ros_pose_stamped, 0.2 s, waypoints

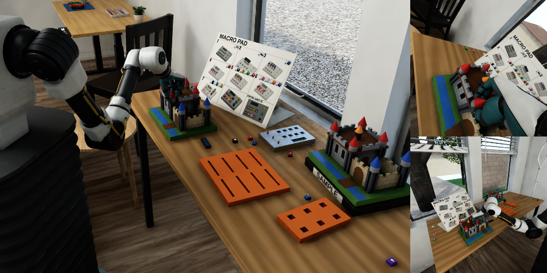R 559 -299 111, 3 -8 -100, 99 -17 4, 16, tips 15 32 124, 24 62 125, 6 62 125, -10 43 56, -22 41 51. Base. Camera -720 -791 728, 83 24 -50, 27 -96 0
pose: {position: {x: 0.5588, y: -0.2989, z: 0.1109}, orientation: {x: 0.764, y: 0.644, z: -0.015, w: 0.039}}
gripper: {position: 0.0157}
thumb: {thumb_x: 0.0154, thumb_y: 0.0315, thumb_z: 0.1237}
index: {index_x: 0.0240, index_y: 0.0622, index_z: 0.1247}
middle: {middle_x: 0.0059, middle_y: 0.0621, middle_z: 0.1250}
ring: {ring_x: -0.0105, ring_y: 0.0428, ring_z: 0.0560}
little: {little_x: -0.0219, little_y: 0.0415, little_z: 0.0510}
base: {forward: 0.0000, left: 0.0000, turn_left: 0.000}

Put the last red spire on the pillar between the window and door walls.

pose: {position: {x: 0.5590, y: -0.2989, z: 0.1108}, orientation: {x: 0.762, y: 0.647, z: -0.018, w: 0.033}}
gripper: {position: 0.0008}
thumb: {thumb_x: 0.0154, thumb_y: 0.0370, thumb_z: 0.1227}
index: {index_x: 0.0227, index_y: 0.0584, index_z: 0.1235}
middle: {middle_x: 0.0058, middle_y: 0.0573, middle_z: 0.1232}
ring: {ring_x: -0.0106, ring_y: 0.0425, ring_z: 0.0560}
little: {little_x: -0.0213, little_y: 0.0409, little_z: 0.0519}
base: {forward: 0.0001, left: 0.0000, turn_left: 0.001}
